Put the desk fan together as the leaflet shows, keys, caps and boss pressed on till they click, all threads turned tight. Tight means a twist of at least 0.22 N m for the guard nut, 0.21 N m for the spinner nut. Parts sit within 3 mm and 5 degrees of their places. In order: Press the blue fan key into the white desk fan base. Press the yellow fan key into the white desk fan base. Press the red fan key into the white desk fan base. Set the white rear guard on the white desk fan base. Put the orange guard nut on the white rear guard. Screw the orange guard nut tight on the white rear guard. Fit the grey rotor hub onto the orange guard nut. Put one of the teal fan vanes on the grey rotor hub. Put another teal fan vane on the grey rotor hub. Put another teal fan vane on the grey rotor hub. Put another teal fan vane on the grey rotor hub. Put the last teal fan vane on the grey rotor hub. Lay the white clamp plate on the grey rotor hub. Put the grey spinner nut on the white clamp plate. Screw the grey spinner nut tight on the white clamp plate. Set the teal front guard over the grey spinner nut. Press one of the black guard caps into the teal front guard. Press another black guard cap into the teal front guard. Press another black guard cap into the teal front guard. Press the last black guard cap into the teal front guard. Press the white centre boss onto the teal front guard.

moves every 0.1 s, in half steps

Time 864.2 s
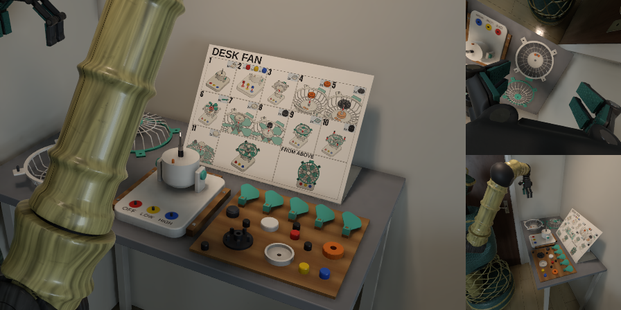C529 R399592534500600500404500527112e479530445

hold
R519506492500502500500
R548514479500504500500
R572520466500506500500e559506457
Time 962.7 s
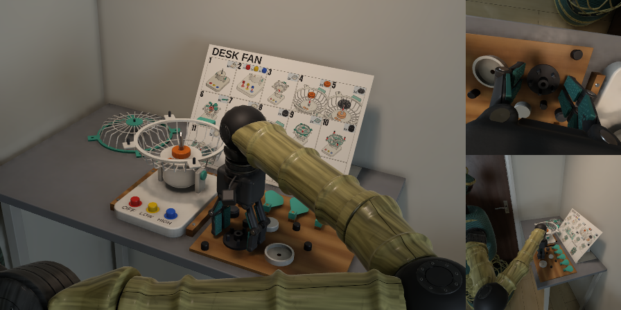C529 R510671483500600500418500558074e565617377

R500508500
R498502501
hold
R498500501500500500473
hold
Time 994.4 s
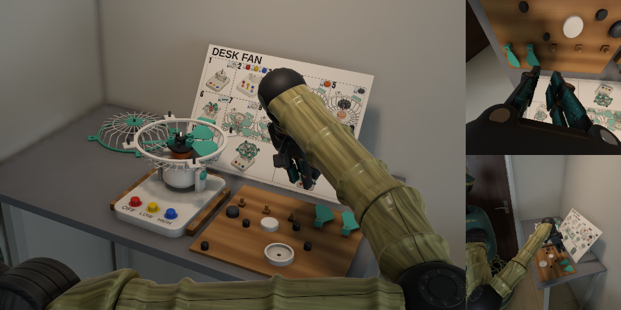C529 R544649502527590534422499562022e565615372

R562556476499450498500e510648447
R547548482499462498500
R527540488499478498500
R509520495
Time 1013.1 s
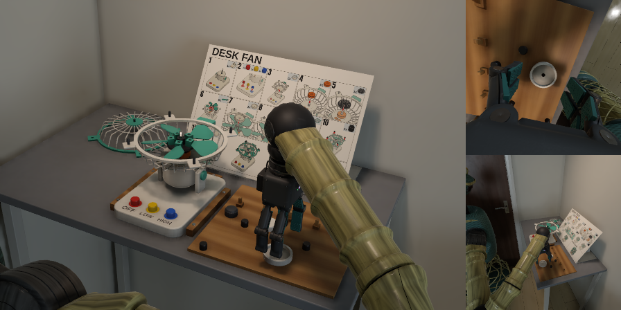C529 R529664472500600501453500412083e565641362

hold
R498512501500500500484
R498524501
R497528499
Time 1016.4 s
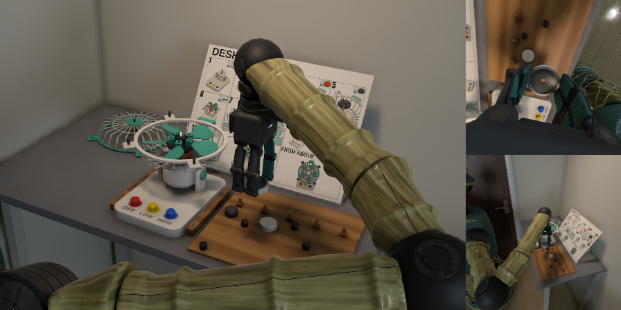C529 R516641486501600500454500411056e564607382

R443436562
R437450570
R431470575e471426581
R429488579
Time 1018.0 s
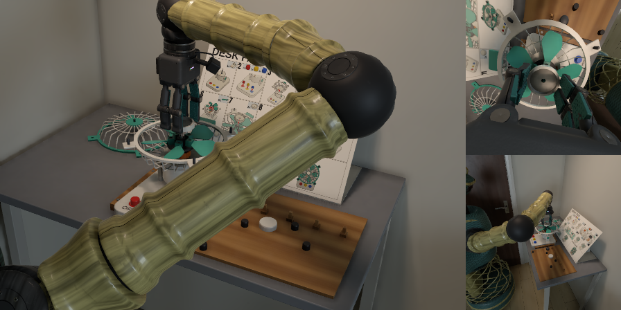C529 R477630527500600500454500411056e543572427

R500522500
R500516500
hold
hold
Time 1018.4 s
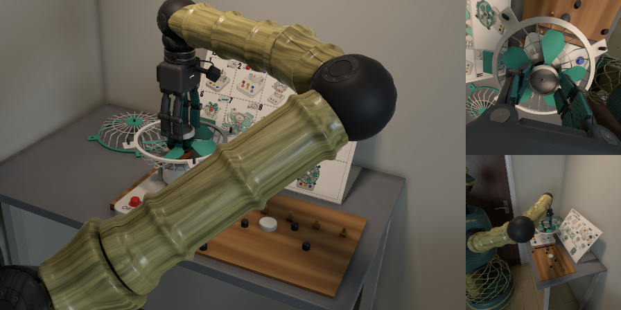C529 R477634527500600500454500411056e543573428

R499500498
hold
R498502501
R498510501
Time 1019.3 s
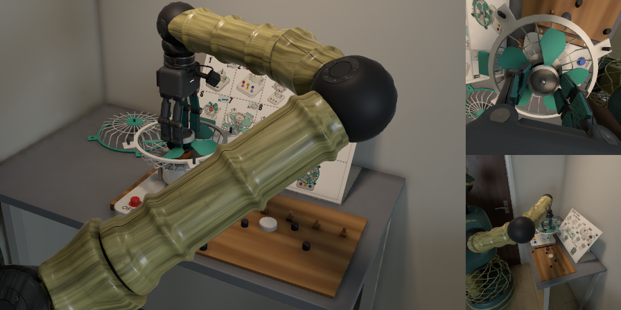C529 R477637527500600500454500411056e544574428

R498504501501500502509
hold
R500498500500500500500
R500488500
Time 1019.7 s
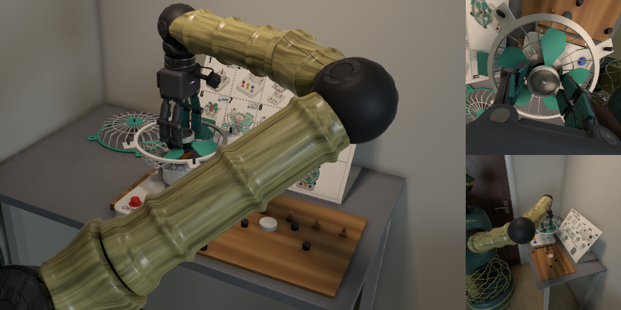C529 R477637527500600500454500411065e544574428

R498472501e499496498
R508462494500488500484e506502490
R524466481500466500500e516514475
R539476468500446500500e528528463
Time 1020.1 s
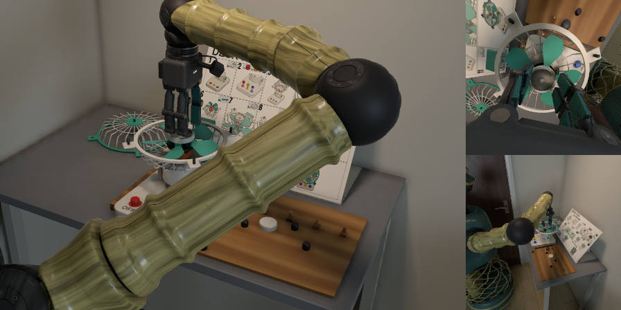C529 R479631525500600500464500407049e545575425

R551490459500432500500e535542454
R554498457498424501500e538548452
R554500457497422499500e535550454
R554498457499422498500e533548451
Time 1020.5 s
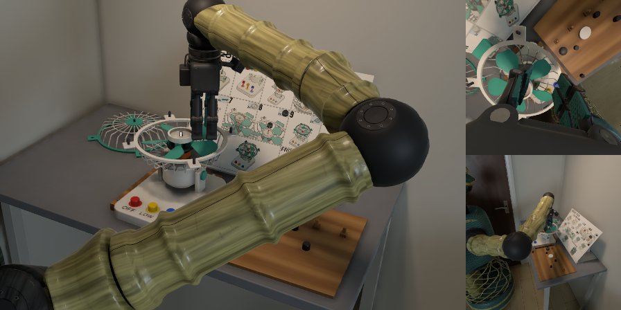C529 R490629518499600500511500401049e553585415

R553498456500424500500e530548450
R553502456500426500500e526548452
R551510459499428498500e523548454
R539524470499446498500
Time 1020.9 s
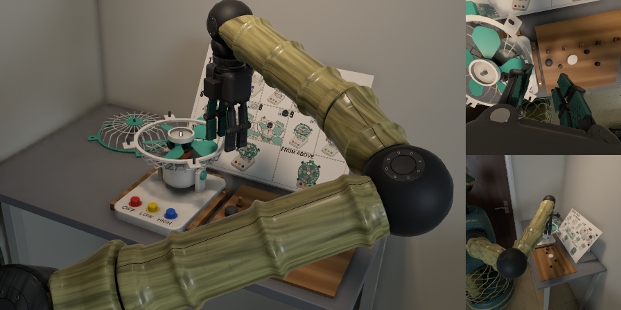C529 R503630507500600501569501427049e560596404

R517542484497472499500
R503556496
R498560501
R497558499
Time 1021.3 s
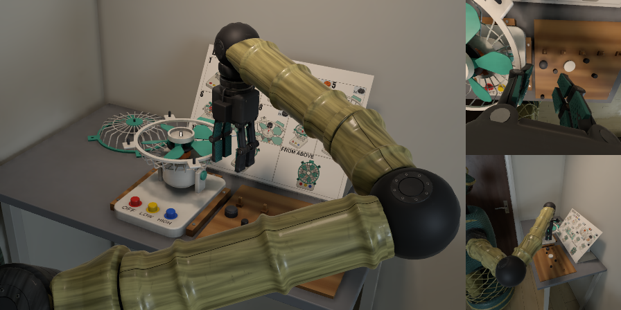C529 R506641505500600499577500436049e562601401

R497558499
R498558501
R500560500e508526498
R498560501e507524501
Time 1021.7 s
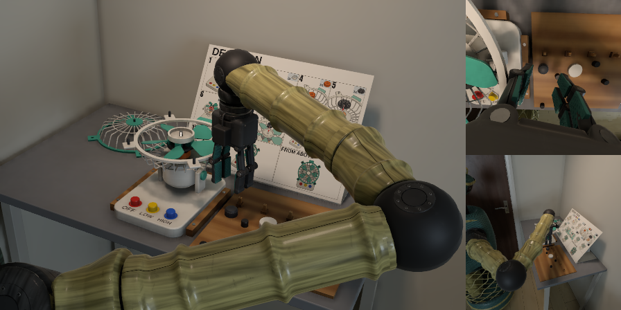C529 R506654505500600500577500436049e563606401

R498554501e505520502
R497536499
R499516498
hold
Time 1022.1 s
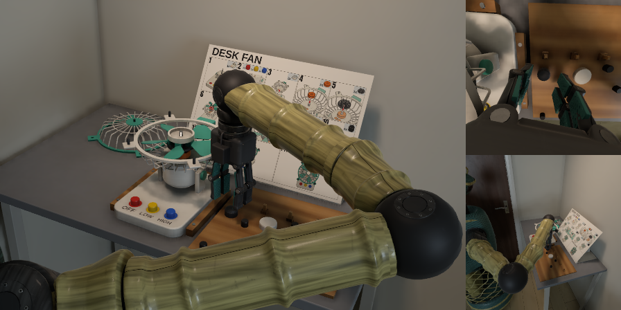C529 R506663505500600499577500436049e564609401

R498498501
hold
R500506500500500500490
R502516499
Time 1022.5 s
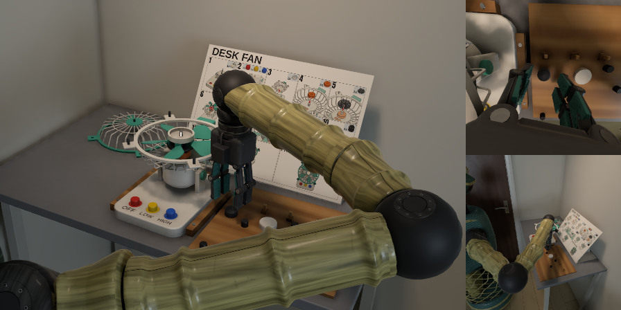C529 R506663505500600500577500436048e564609401

R504522498
R502522499
R500520500
R498518501
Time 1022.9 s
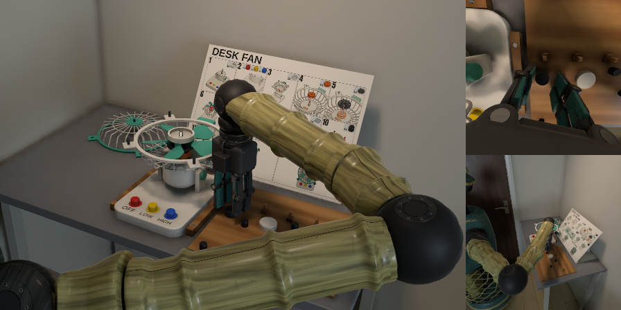C529 R506667505500600500577500436039e564610401

R497512499
R499504498
hold
hold
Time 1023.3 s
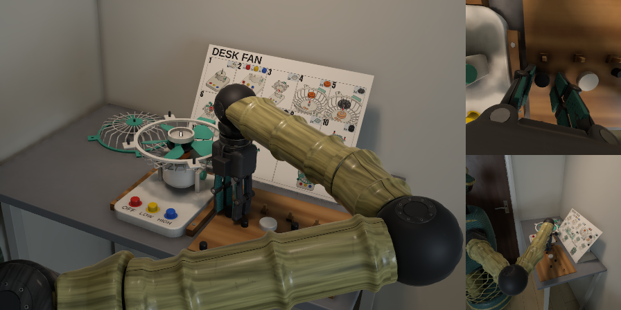C529 R506670505500600500577500436039e565611401

R498500501500500500477
hold
hold
hold
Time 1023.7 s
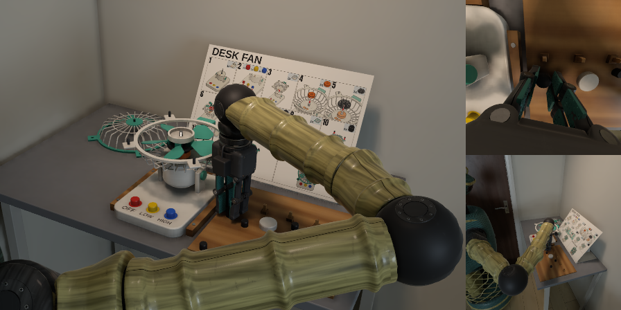C529 R506670505500600500577500436025e565611401

hold
hold
R498476501
R498452501
R497438499
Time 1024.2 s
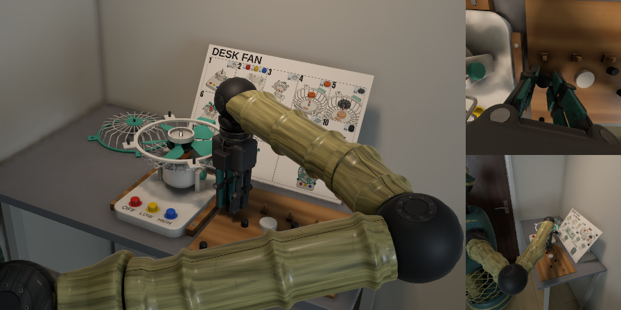C529 R506666505500600500577500436025e564609400

R500438500
R501436502500500500500e496486502
R498436501
R497438499
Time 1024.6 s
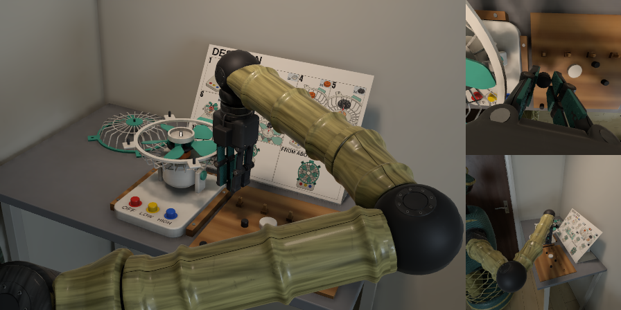C529 R506651505500600500577500436025e563606400

R498436501
R498436501
R498438501
R500438500
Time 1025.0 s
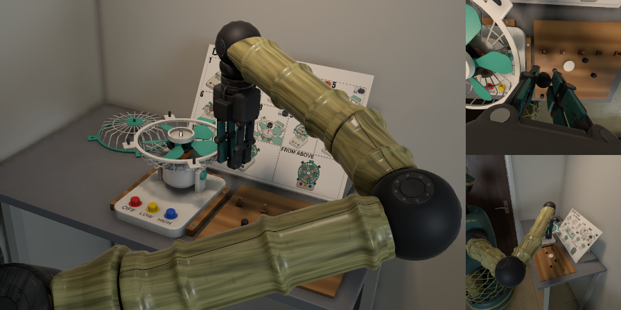C529 R506637505500600500577500436025e562600401

R494438506500496500500
R470454525500476500500e486470537
R440472545499456498500e479462563
R423486559499442498500e473460580
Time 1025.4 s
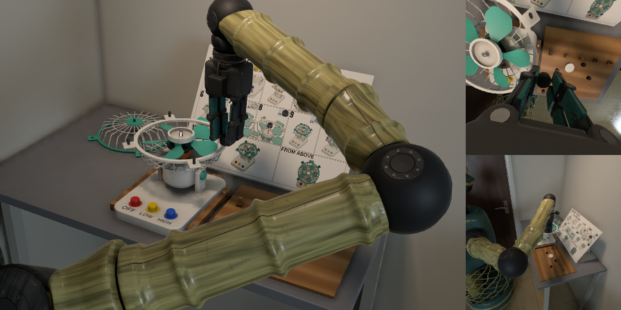C529 R500627510500600500587500450025e558593408

R414492564500434500500e469464587
R415496566501434502500e468470588
R422500562501438502500e467476583
R440508545501452502500e476488561
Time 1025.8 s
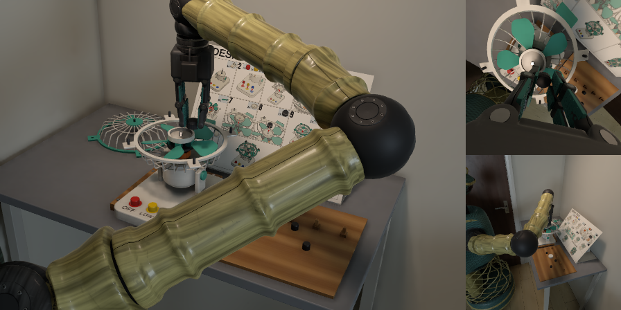C529 R484626522501600499600499491025e550586427

R462514527501470502500e488500536
R483512511501486502500
R496506505
hold
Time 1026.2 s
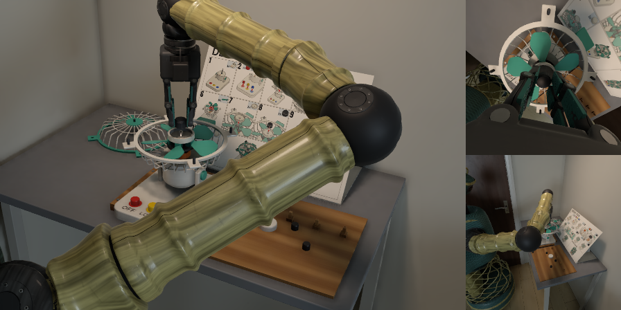C529 R477628527500600499599500511025e549585433

hold
R500510500
R501518497
R501520497
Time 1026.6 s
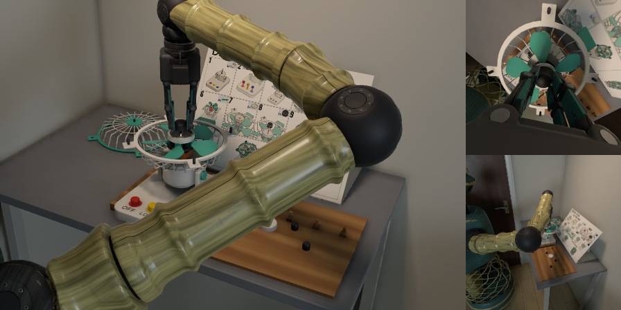C529 R477630527500600500599500511025e549586432

R500514500
R500506500
hold
hold
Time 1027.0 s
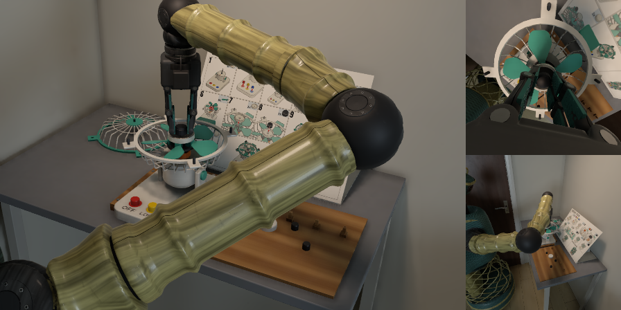C529 R477632527500600500599500511025e549587432

R498500501
R498500501
hold
R500500500
R500504500
hold
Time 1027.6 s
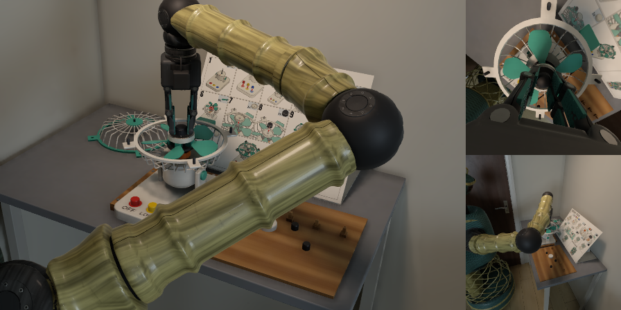C529 R477632527500600499599500510025e549587432

R498502501
R500502500502524499500
R500502500502566499500e497488495
R500502500500596500500
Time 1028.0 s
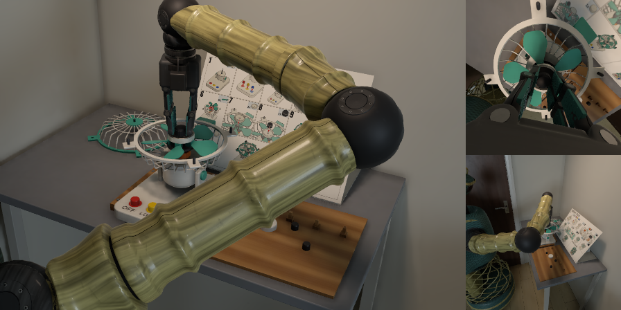C529 R477633527500600500600500497025e549586432

R500502500500604500500
R500502500500604500500e488474490
R500502500499604498500
R500502500499606498500e487474493
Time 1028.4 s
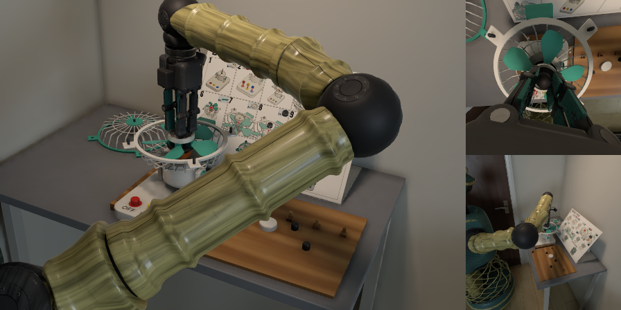C529 R477633527499600500561500421025e547580429

R500502500501606497500
R500502500499604498500e486470491
R500502500500606500500
R500502500499606498500e481466490
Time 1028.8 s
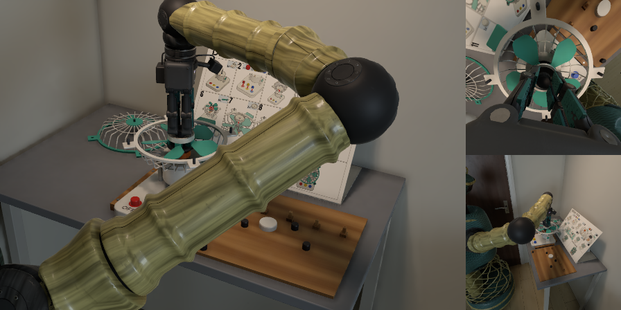C529 R477633527499600500486500401025e544573427

R500502500499604498500
R500502500499604498500e479464491
R500502500499606498500
R502502499500608500500e474460489
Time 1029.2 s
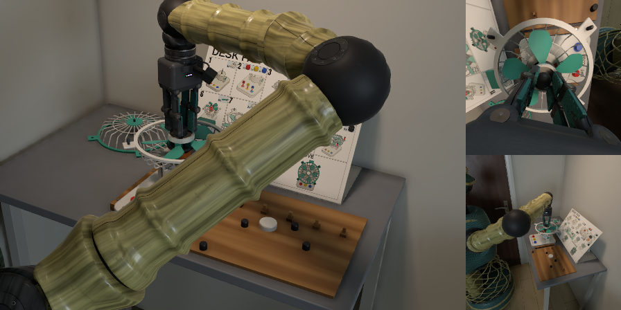C529 R477633527500600500426500433025e539565425

R502502499500610500500
R502502499499610498500e468456490
R500502500499610498500
R500502500499610498500e459452490
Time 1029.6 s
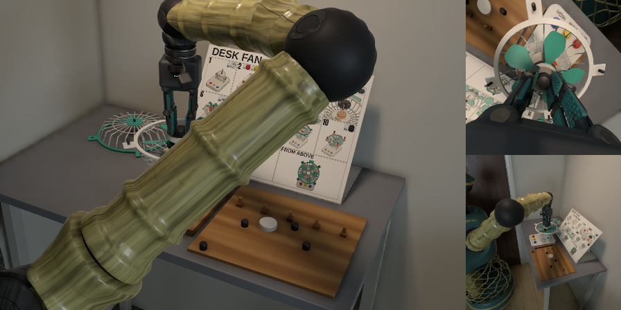C529 R477633527499600500402499520025e532556422

R500502500499610498500
R502502499500612500500e448446492
R500502500499614498500e442442493
R500502500499616498500e434442495
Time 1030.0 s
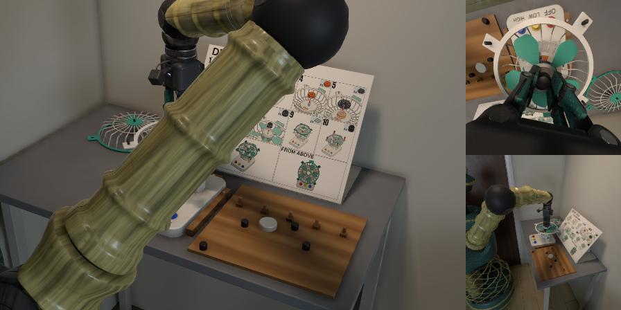C529 R477633527499600500441499581025e521544420

R500502500499616498500
R500502500499616498500e417438497
R500502500499614498500e414442501
R502502499499616498500e404442504
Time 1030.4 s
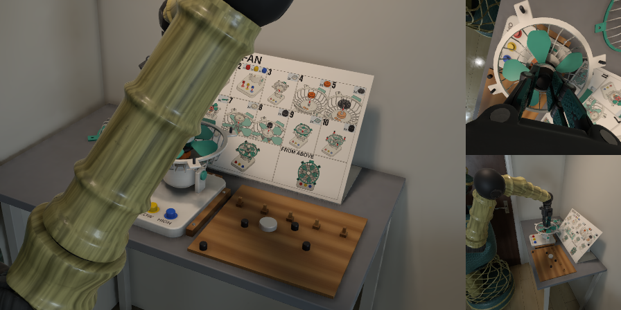C529 R477633527499600500525500597025e504532419

R502502499499608498500
R502500499498566496500e434468508
R502500499498524496500
hold
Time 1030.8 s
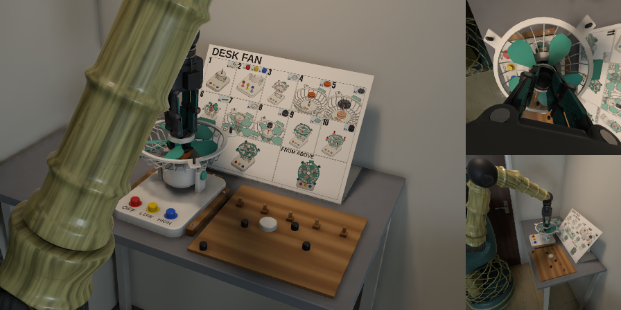C529 R477633527500600500577500564025e491525419

hold
R502500499499498498510
hold
hold
hold
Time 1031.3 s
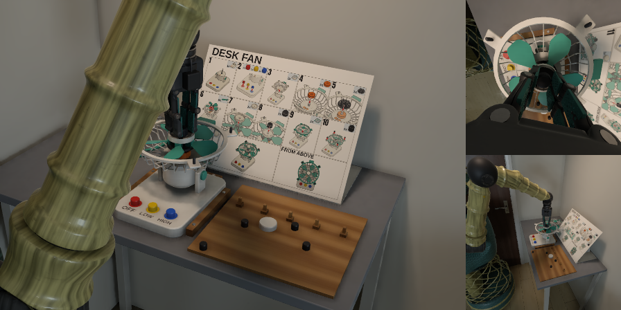C529 R477633527500600500577500564025e491525420

hold
hold
hold
hold
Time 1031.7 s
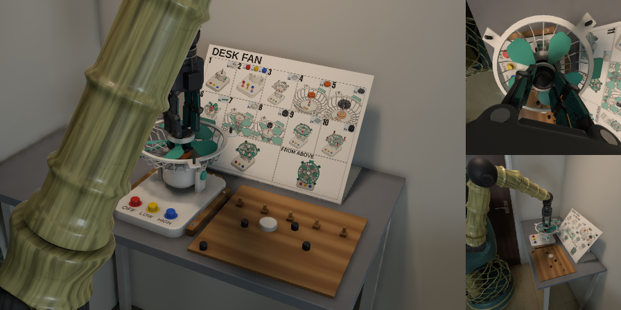C529 R477633527500600500577500564035e491524420

R498500501500492500500
R498500501500450500500e546524498
R498500501500406500500
R502502499498386501500e597556496
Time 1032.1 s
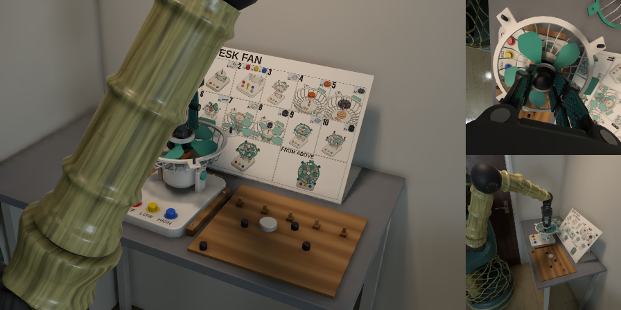C529 R477633527500600500539500592035e499529419

R500500500498382501500
R498500501498382501500e588562503
R498500501500384500500
R498502501501384502500e574562506
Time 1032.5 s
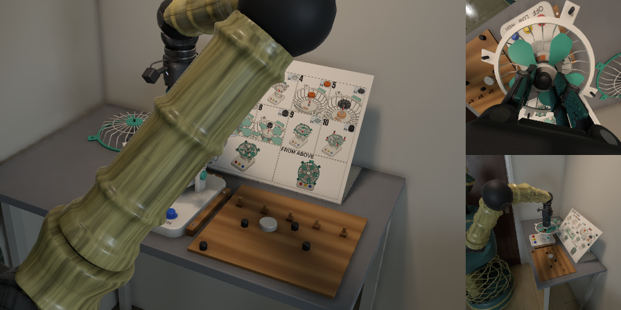C529 R477633527501600500453500588035e518542420

R498500501498384501500
R500500500498384501500e558560512
R498500501498386501500
R500502500500388500500e545554512
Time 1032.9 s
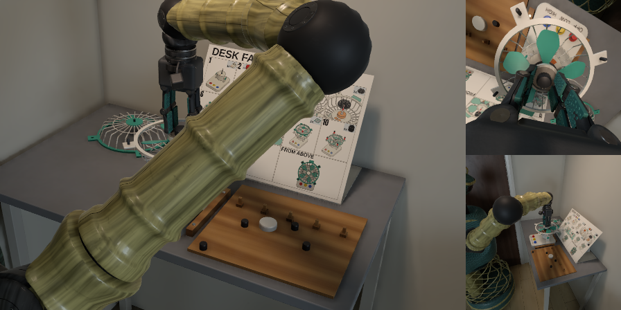C529 R478633527500600500402500521035e531554422

R497500499500390500500
R497500499498390501500e535548511
R498500501498392501500
R500502500500394500500e528542510
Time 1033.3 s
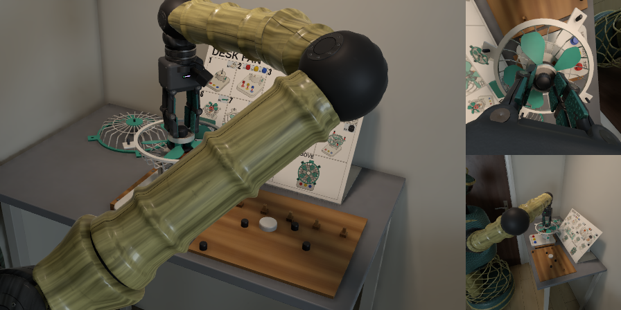C529 R477633527500600500413500450035e538565425

R498500501500394500500
R497500499500394500500e523538513
R498500501500392500500
R500500500498394501500e519536510
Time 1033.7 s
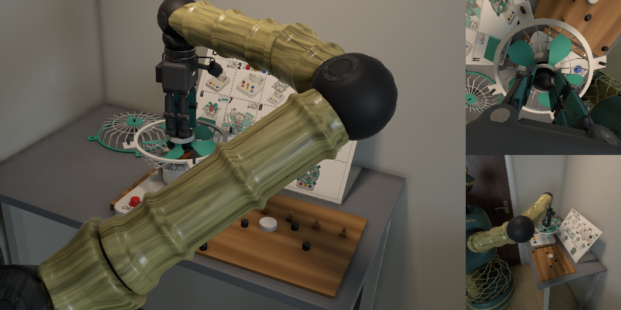C529 R477633527500600500486500401035e543573427

R499500498498394501500
R497500499500392500500e516534509
R498500501500392500500
R500500500500394500500
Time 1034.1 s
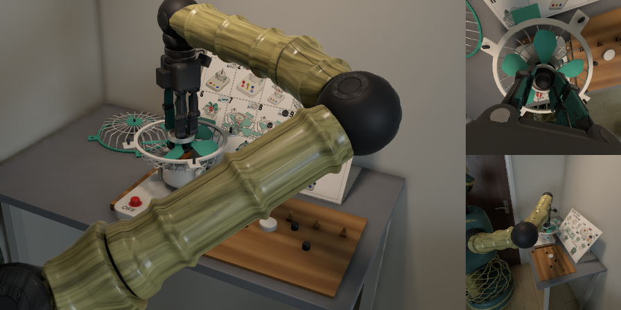C529 R477633527500600500562500422035e547580430

R498500501500394500500e513530511
R498500501500394500500
R500502500498396501500e510528510
R497500499498396501500
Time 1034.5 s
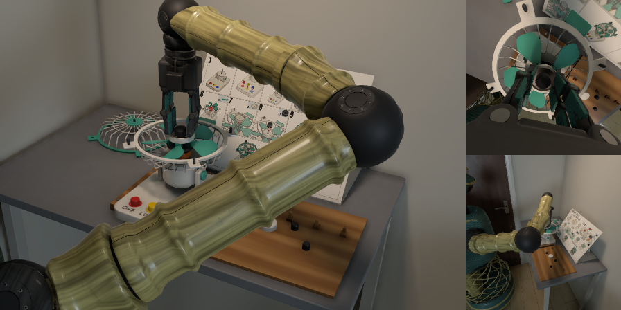C529 R477633527500600500600500490035e549586432

R497498499500412500500e506522508
R500500500500454500500
R500500500500488500481
hold
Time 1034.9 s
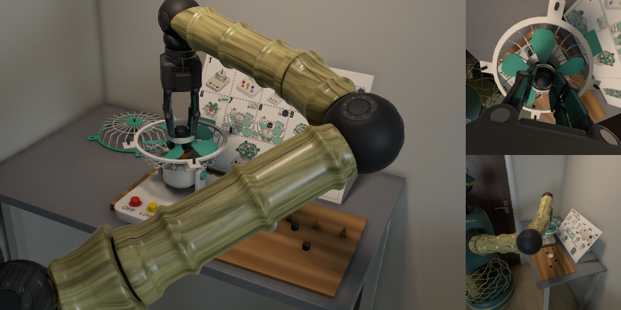C529 R477633527500600500598500521028e550589433

hold
hold
R500500500500516500500
R500500500500556500500
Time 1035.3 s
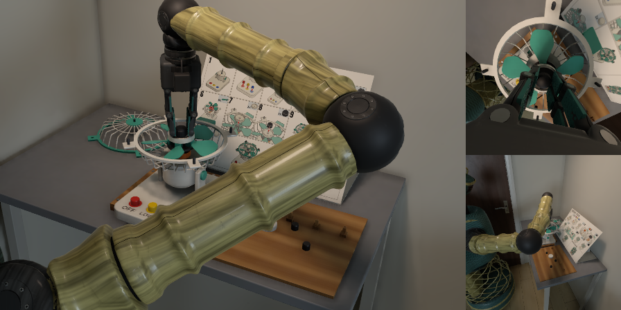C529 R477633527500600500599500510025e550588432

R500500500500592500500e493480495
R500500500500604500500
R500500500500606500500
R500500500500606500500e490474490
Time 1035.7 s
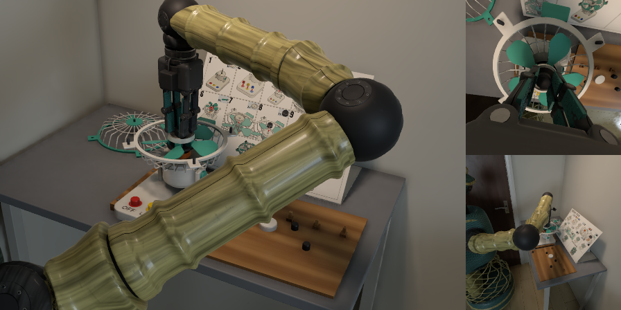C529 R477633527500600500578500437025e548583431

R500500500500604500500
R500500500500604500500e489476492
R500500500499606498500
R500500500499606498500e485470490
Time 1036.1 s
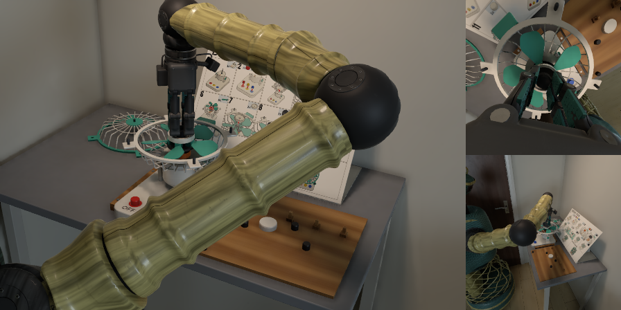C529 R477633527499600500509500400025e545577429

R500500500501606497500
R500500500499606498500e482466492
R500500500499606498500
R500500500499604498500e479464491
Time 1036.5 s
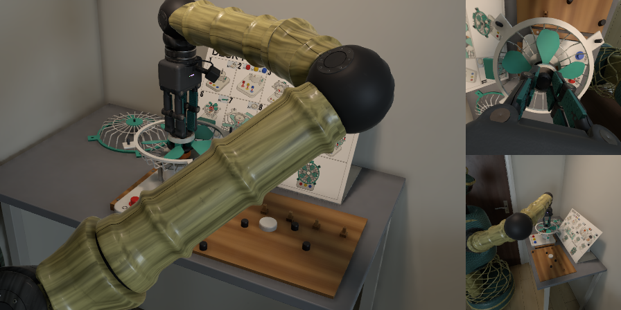C529 R477633527499600500443500418025e542570426

R500500500499604498500
R500500500499606498500e474460489
R500500500499610498500
R502500499499610498500e467454488
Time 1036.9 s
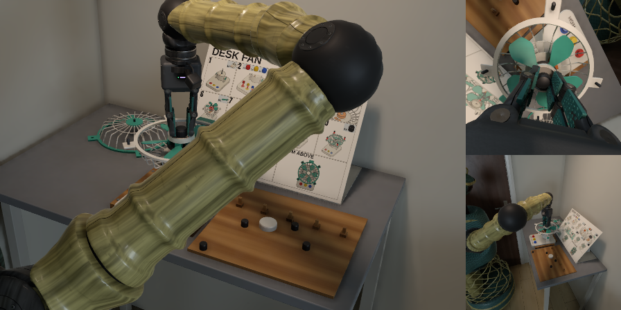C529 R477633527499600500401499485025e536561424

R502500499499610498500
R500500500499610498500e459450490
R500500500499612498500
R500500500499610498500e450446491
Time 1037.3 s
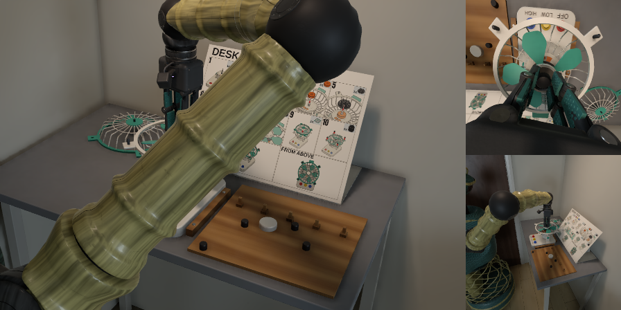C529 R477633527499600500430499571025e527550421

R500500500499610498500
R502500499499610498500e437444493
R500500500499610498500e432444496
R500500500499610498500e424442498
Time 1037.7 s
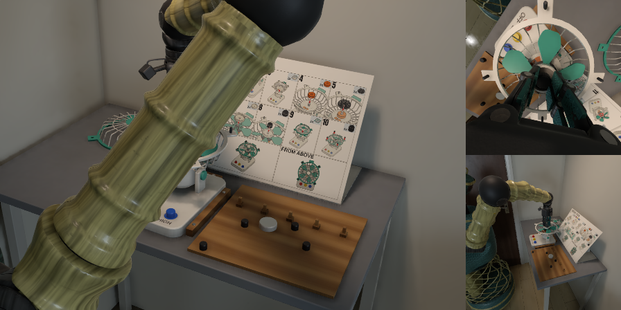C529 R477633527499600500505500600025e514539419

R500500500499610498500e416442500
R502500499498582496500
R502500499498538496500
hold
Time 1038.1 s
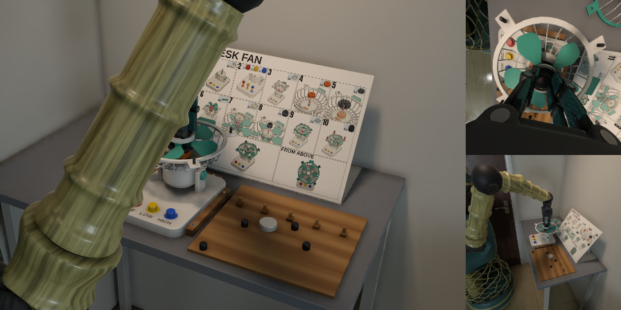C529 R477634527500600500551500586025e501530419

hold
R502500499499498498510
hold
hold
